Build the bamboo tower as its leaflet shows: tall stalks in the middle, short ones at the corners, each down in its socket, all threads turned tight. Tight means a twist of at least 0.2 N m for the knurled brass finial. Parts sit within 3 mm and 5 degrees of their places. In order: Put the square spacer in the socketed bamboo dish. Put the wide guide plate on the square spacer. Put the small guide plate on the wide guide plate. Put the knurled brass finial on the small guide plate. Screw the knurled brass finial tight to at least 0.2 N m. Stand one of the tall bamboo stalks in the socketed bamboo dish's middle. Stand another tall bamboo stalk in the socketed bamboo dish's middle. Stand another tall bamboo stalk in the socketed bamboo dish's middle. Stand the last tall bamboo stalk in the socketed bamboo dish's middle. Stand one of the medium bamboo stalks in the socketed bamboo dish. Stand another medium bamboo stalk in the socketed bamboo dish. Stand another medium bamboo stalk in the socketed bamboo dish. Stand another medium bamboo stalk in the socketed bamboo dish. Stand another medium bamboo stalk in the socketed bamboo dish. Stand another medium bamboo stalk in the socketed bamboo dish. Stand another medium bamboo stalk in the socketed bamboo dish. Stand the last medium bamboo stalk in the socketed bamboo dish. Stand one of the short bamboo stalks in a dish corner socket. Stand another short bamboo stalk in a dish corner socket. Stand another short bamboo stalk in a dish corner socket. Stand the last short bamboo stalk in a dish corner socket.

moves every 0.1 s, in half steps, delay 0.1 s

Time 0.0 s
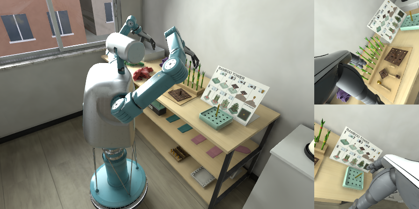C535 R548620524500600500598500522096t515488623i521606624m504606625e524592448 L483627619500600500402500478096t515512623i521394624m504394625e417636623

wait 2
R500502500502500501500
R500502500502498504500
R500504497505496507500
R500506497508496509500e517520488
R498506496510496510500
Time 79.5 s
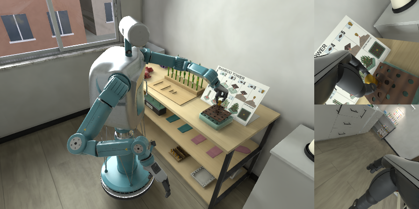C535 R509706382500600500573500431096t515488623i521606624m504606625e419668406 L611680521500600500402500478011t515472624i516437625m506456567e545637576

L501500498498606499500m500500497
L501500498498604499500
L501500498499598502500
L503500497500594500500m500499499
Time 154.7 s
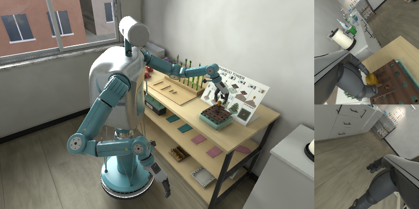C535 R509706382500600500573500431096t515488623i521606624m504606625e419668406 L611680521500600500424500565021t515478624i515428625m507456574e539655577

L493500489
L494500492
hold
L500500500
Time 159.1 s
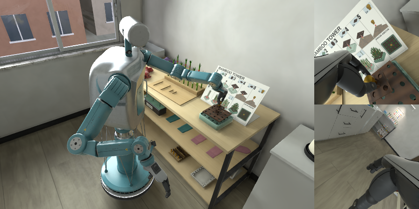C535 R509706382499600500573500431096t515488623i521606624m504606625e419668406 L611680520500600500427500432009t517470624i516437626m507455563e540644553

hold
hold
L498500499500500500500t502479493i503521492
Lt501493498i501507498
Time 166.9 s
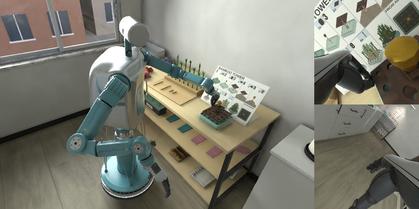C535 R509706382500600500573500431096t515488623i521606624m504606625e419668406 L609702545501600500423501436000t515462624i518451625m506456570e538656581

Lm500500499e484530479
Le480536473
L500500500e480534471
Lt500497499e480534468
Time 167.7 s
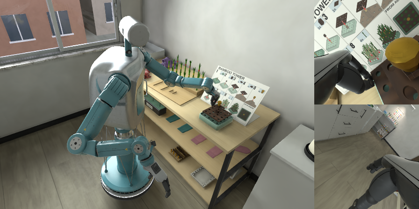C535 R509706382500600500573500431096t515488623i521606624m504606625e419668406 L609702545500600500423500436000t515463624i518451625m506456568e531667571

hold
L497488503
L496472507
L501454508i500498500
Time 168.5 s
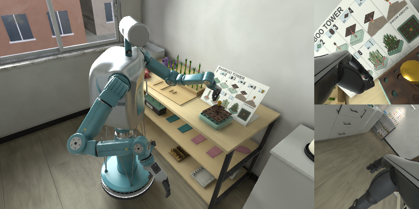C535 R509706382500600500573500431096t515488623i521606624m504606625e419668406 L611689544500600500422500438000t515463624i518451625m506456568e534663569

L463462428500508500500i500498500
L448482444500506500500i500498500
L448500462500504500500i500498500
L467514480i500498500
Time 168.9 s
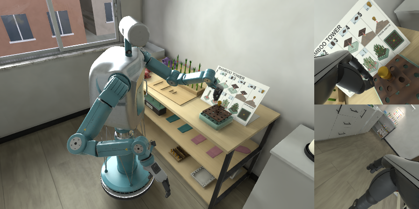C535 R509706382499600500573500431096t515488623i521606624m504606625e419668406 L606681530500600500418500443000t515463624i518451625m506456568e535660561

L486520491i500498500
L497514497i500498500
Li500498500
Li500498500
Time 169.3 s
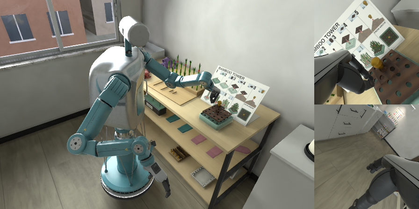C535 R509706382499600500573500431096t515488623i521606624m504606625e419668406 L601684527500600500418500443000t515463624i518451625m506456568e533664561

Li500498500
L502502501i500498500
L500506500t500497499i500498500
L500510500i500498500
L500512500i500498500
L500512500i500498500
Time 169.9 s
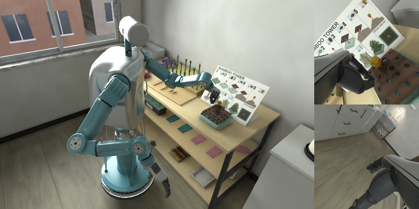C535 R509706382500600500573500431096t515488623i521606624m504606625e419668406 L601685527500600500418500443000t515463624i518451625m506456568e532664561

L500512500i500498500
L500510500502502501500i500498500
L500510500i500498500
L498512499500500500500i500498500
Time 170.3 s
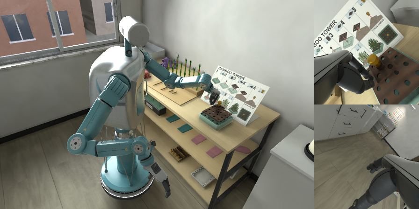C535 R509706382500600500573500431096t515488623i521606624m504606625e419668406 L601688527500600500417500444000t515463624i518451625m506456568e532665561

L498512499i500498500
L498512499i500498500
L500508500i500498500
Li500498500
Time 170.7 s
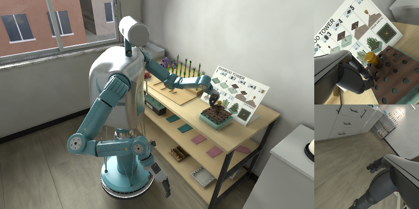C535 R509706382500600500573500431096t515488623i521606624m504606625e419668406 L601690527500600500417500444000t515463624i518451625m506456568e531666561

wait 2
L500500500
L501500498
L503500497
L503500497
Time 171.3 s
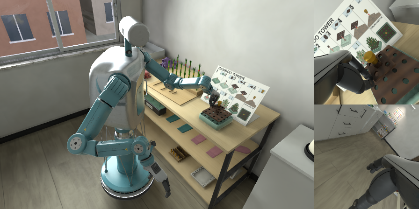C535 R509706382500600500573500431096t515488623i521606624m504606625e419668406 L601691526500600500417500444000t515463624i518451625m506456568e531666561

L503500497
hold
hold
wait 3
L503500497i500498500
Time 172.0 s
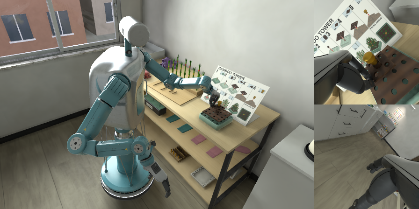C535 R509706382500600500573500431096t515488623i521606624m504606625e419668406 L601690526500600500417500444000t515463624i518452625m506456568e531666561

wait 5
Li500497500
Li500497500
L503500497i500497500
Li500497500
Li500497500
Li500497500
Li500497500
Li500497500
Lt500497499i500497500
Li500497500
Li500497500
Li500497500
Li500497500
Li500497500
Li500497500
Li500497500
Li500497500
Li500497500
L501500496i500497500
Li500497500
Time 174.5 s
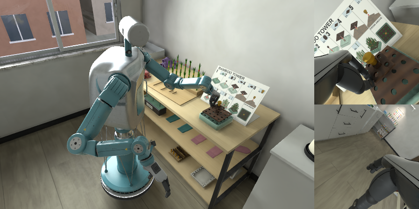C535 R508706382500600500573500431096t515488623i521606624m504606625e419668406 L602691526500600500417500444000t515463624i518452625m506456568e531666560

Li500497500
L503500497i500497500
Li500497500
Li500497500
Li500497500
L500500500i500497500
L495498506i500497500
L494490511i500497500
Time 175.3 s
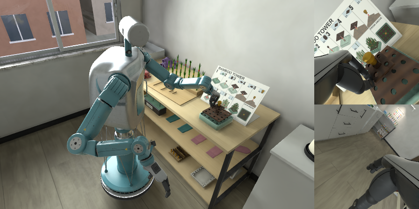C535 R508706382500600500573500431096t515488623i521606624m504606625e419668406 L601690526500600500417500444000t515463624i518452625m506456568e531666560

L493480512i500497500
L495464506i500497500
L497450503i500497500
L500456500i500497500
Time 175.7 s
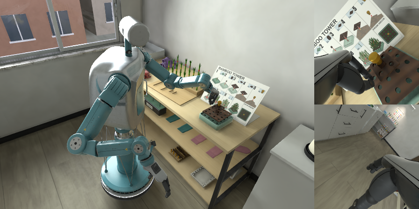C535 R509706382500600500573500431096t515488623i521606624m504606625e419668406 L600686528500600500417500444000t515463624i519452625m506456568e532666562

Li500497500
Li500497500
L500500500
hold
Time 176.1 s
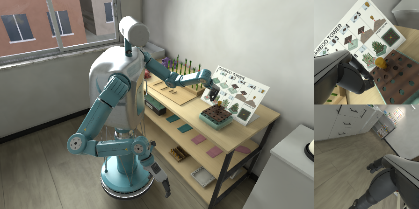C535 R509706382499600500573500431096t515488623i521606624m504606625e419668406 L600681528500600500417500444000t515463624i519451625m506456568e533663561

L500492500t500500499i500495501
L500480500t500510500i499484502m500500503
L510466498t500519500i499474502m500500505
L525456492t500520501i497473501m500500505
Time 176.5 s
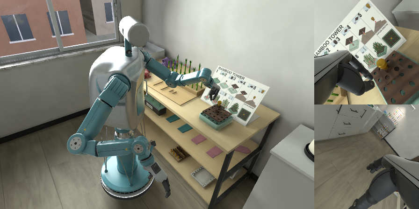C535 R509706382500600500573500431096t515488623i521606624m504606625e419668406 L600678528500600500417500444002t515467623i518444627m506457570e534662561

L544448484t500512500i498484499e532432483
L559440479i498495498e540404483
L556446473500496500500m500500501e532400477
L538464467498492499500t500500501e517418467
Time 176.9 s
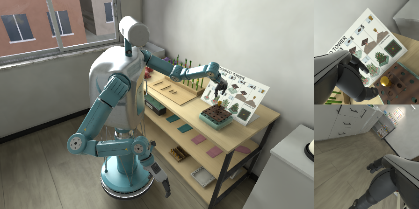C535 R509706382499600500573500431096t515488623i521606624m504606625e419667406 L609668525499600500417500444028t515483624i516423626m506457574e540649558

L515496473t500499501i500501500e505462481
L490526490500498497500e503506513
L485542503e503524528
L492536504t500499500e502518520
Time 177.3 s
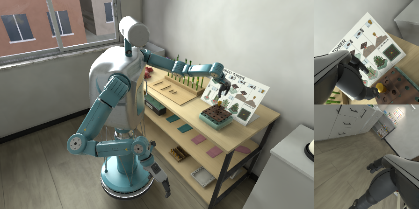C535 R509706382500600500573500431096t515488623i521606624m504606625e419668406 L612667520500600501420501441027t515482624i515425625m506457574e542639555

L497522500t500499500i499501500e501508508
hold
Li500501500
hold
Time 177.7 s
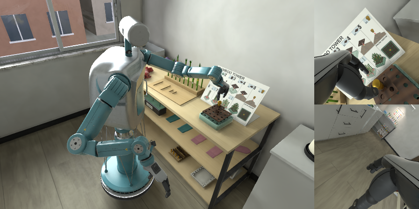C535 R509706382500600500573500431096t515488623i521606624m504606625e419668406 L611671520500600500420501441026t515481624i515425625m506457574e542641557

hold
L500508500t500499500i500501500
L500522500t501491499i501509499m500500499
L500532500t500497500i500503500m499500500
L500534500500498500500t501492499i501508499m500500499
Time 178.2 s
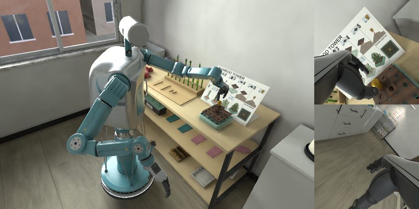C535 R509706382500600500573500431096t515488623i521606624m504606625e419668406 L611673521500600500419500441022t515479624i515428625m506457574e542643558

L498530499t499501500i499498500m500500501
L498522499
L500512500t499503501
Lt500502500
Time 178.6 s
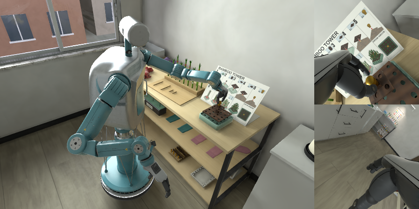C535 R509706382500600500573500431096t515488623i521606624m504606625e419668406 L611679520500600500420500440018t515476624i515430625m506457574e541646557

hold
L498500499
hold
hold
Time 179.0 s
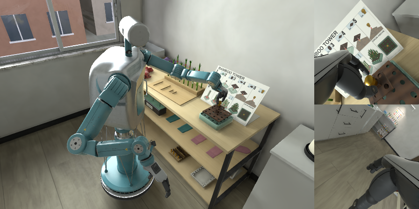C535 R509706382500600500573500431096t515488623i521606624m504606625e419668406 L611680520500600500420500440020t515478624i515429625m506457575e541646557

L497500500
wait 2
Li500499500
Lt500495500i500504500
hold
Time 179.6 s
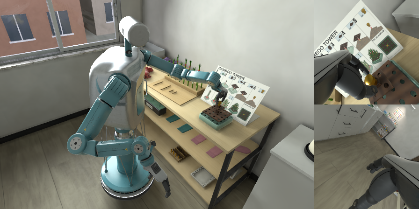C535 R509706382500600500573500431096t515488623i521606624m504606625e419668406 L611680520500600500420500440020t515478624i515429625m506457575e541646558

hold
Lt500497500i500504500
Lt500497500i500504500
Lt500497500i500504500
Lt501494498i501507498m500500499
Lt502479493i503521492m500500497
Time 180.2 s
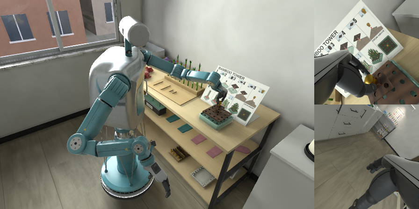C535 R509706382500600500573500431096t515488623i521606624m504606625e419668406 L611680520500600500420500440011t515472624i515435625m506457574e541646558

Lt504465485i506533484
Lt504463483i507535482m500500497
L498500499500510500500t504463483i507535482m500500497
L500500500500522500500i507536482m500500497
L500500500500530500500m500500497
L500500500500534500500m500500497
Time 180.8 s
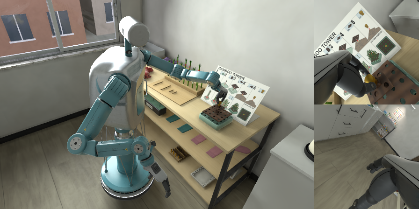C535 R509706382500600500573500431096t515488623i521606624m504606625e419668406 L611680520500600500416501446009t515470624i515436625m506456570e541648560

L500500500500534500500
L500500500499534502500m500500497
L500500500499532502500
L500500500500532500500m500500497
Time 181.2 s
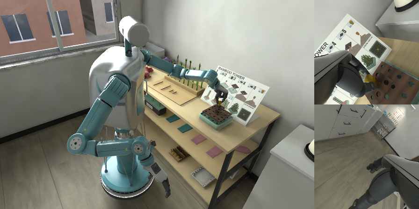C535 R509706382500600500573500431096t515488623i521606624m504606625e419668406 L611680520500600500405500468009t515470624i515436625m507456567e541650567

L500500500500534500500
L500500500500534500500
L500500500500532500500m500499499e501498530
L500500500500532500500
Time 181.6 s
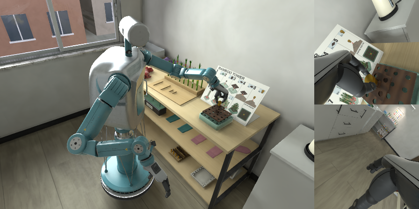C535 R509706382500600500573500431096t515488623i521606624m504606625e419668406 L611680520500600500400500492009t515470624i515436625m507456564e540652573

L500500500500534500500
L500500500499534502500
L500500500499532502500
L500500500500532500500
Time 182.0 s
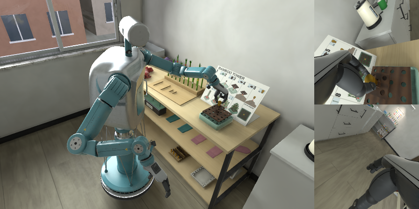C535 R509706382500600500573500431096t515488623i521606624m504606625e419668406 L611680520500600500401500517009t515470624i515436625m507455563e540652578

L500500500500534500500
L500500500500534500500
L500500500500532500500
L500500500500532500500
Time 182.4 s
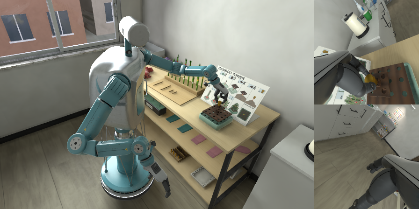C535 R509706382500600500573500431096t515488623i521606624m504606625e419668406 L611680520500600500408500540009t515470624i515436625m507455563e540651581

L500500500500534500500
L500500500500534500500
L500500500500532500500
L501500498499532502500
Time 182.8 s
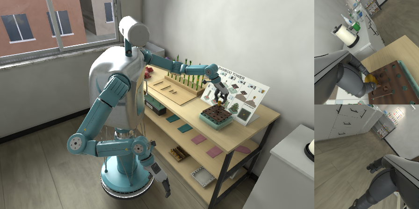C535 R509706382500600500573500431096t515488623i521606624m504606625e419668406 L611680521501600500421500561009t516470624i515436625m507455563e541650583

L501500498499534502500
L500500500500534500500
L498500499500534500500
L498500499500534500500
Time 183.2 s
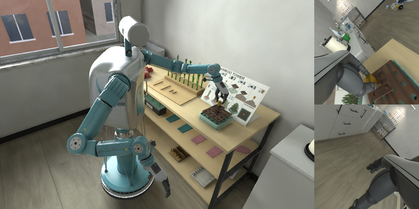C535 R509706382500600500573500431096t515488623i521606624m504606625e419668406 L611680521500600500437500578009t516470624i515436625m507455563e541648582

L498500499500534500500
L498500499500534500500
L498498499500532500500
L500498500500532500500
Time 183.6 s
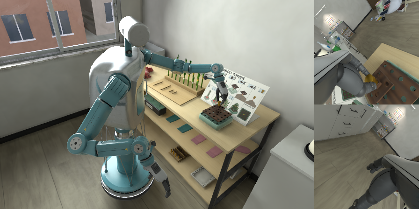C535 R509706382499600500573500431096t515488623i521606624m504606625e419668406 L611680520500600500458500591009t517470624i515436625m507455563e543645579

L498500499500526500500
Lt500463482
L498498499
hold
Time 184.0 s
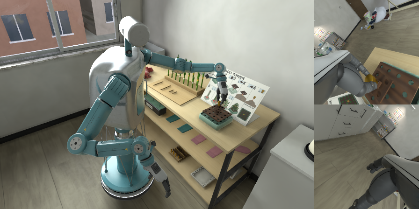C535 R509706382499600500573500431096t515488623i521606624m504606625e419668406 L611680520500600500474500597009t518470624i515437625m507455563e544642575

Lt500465484i507534483
Lt499482494i503518494
Lt500501500i500500501
Li500499500
Lt500501500i500499500
Lt500501499i500498499
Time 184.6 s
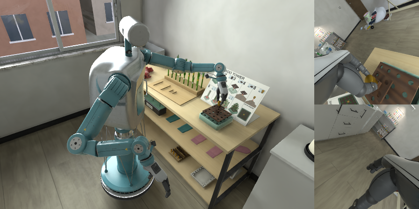C535 R509706382500600500573500431096t515488623i521606624m504606625e419668406 L610680520500600500475500597012t518473624i515435626m507455563e544641574

Lt500502500i500497500
Lt500503500i500497500
Lt500502500i500499500
L502502501500476500500t499502500i500499500m500501504
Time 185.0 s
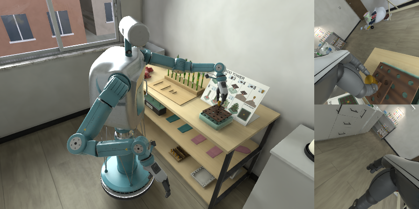C535 R509706382500600500573500431096t515488623i521606624m504606625e419668406 L610680520500600500475500597016t518475624i515432625m507455563e544641574

L502502501500438500500t498501500m500501507
L500502503500412500500i500499500m500502507
L500500500500404500500i500499500m500500503
L500500497500400500500m500500502
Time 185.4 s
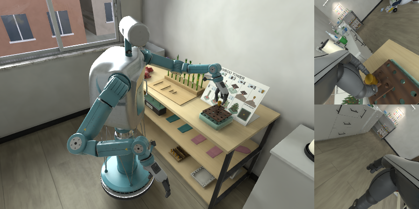C535 R509706382500600500573500431096t515488623i521606624m504606625e419668406 L611680521500600500434500575017t516476624i515431625m507457570e542648581

L498500499500400500500m500500502
L500500500498400499500e501504467
L500500500498400499500t499500500m500500502
L500500500500398500500m500500502
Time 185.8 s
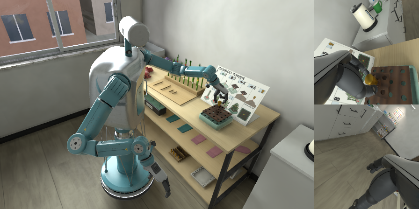C535 R509706382499600500573500431096t515488623i521606624m504606625e419668406 L611680521500600500401500512018t516477624i515430625m507457572e541651579

L500500500502398501500
L500500500502422501500m499499502
L498500499503460500500
hold
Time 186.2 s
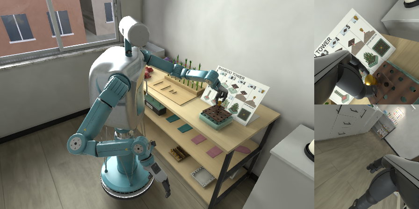C535 R509706381499600500573500431096t515488623i521606624m504606625e419668406 L611680521500600499411500455018t515477624i515430625m507457573e541648564

hold
hold
Lt500496500i500504500
hold
Lt500496500i500504500
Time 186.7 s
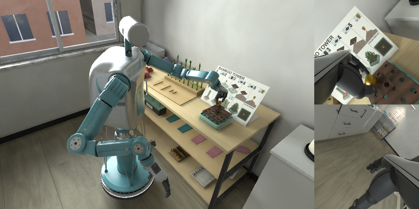C535 R509706382500600500573500431096t515488623i521606624m504606625e419668406 L611680521500600500413501450016t515475624i515432625m506457574e541648562

Lt500497500i500504500
Lt500497500i500504500
Lt500501500i499500500
Lt501487497i502514496m500500499
Lt503472489i505528488m500500497
Lt504462482i507537481
Lm500500497
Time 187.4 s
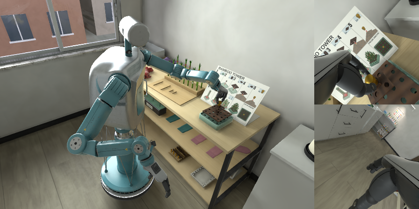C535 R509706382499600500573500431096t515488623i521606624m504606625e419668406 L611680521500600501413501450009t515471624i515436625m506457572e541648562

L500498500500506500500t504463482i507536481m500500497
L500500500500520500500m500500497
L500500500499530502500i507537481m500500497
L500500500499532502500
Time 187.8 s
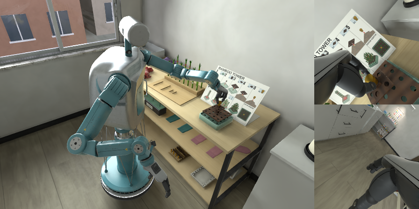C535 R509706382500600500573500431096t515488623i521606624m504606625e419668406 L610680521500600501409501459008t516470624i516436625m506456569e541649564

L501500498500532500500t502464483m500500497
L501500498498532499500e503502534
L501500498498534499500m500500497
L501500498500534500500
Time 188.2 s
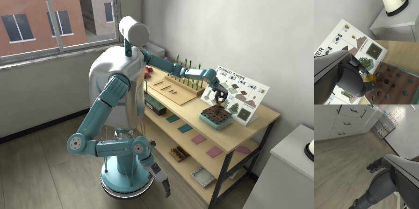C535 R509706382500600500573500431096t515488623i521606624m504606625e419668406 L611680521501600500402501480008t518470624i515436625m506456566e541650570

L501500498500532500500m500499498
L503500497499532502500
L501500496499534502500
L501500496500534500500t498463482m500499499
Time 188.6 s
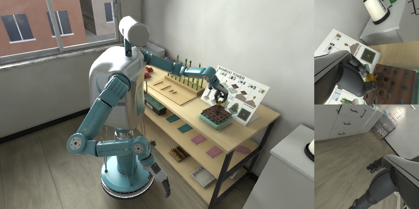C535 R508706382500600500573500431096t515488623i521606624m504606625e419668406 L611680521500600500400500503009t520470624i515437625m506455564e541651576

L501500496498530499500
L501500496497522500500
L501500496499514502500
L501500496500512500500
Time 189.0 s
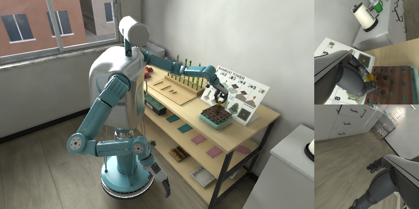C535 R509706382500600500573500431096t515488623i521606624m504606625e419668406 L611680521500600500402500521009t520470624i515437625m506455563e541651579

L501500496500512500500t496463482i507537480
L501500496500512500500
L501500496500512500500
L498500496497512500500
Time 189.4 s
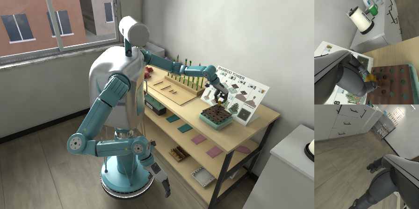C535 R509706382500600500573500431096t515488623i521606624m504606625e419668406 L611680521500600501404500527009t520470624i515437625m506455563e541651580

L500500497497512500500
L499500494500514500500
L499500494500514500500
L501500496500512500500t495463483
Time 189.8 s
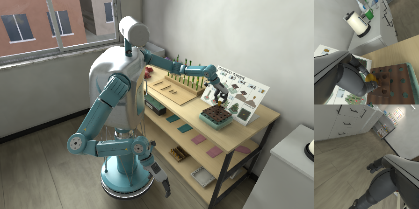C535 R509706382500600500573500431096t515488623i521606624m504606625e419668406 L611680521501600500407500536009t520470624i515437625m506455563e540651581

L500500497499512502500
L498500496499512502500
L499500494500514500500t494463482
L499500494500514500500
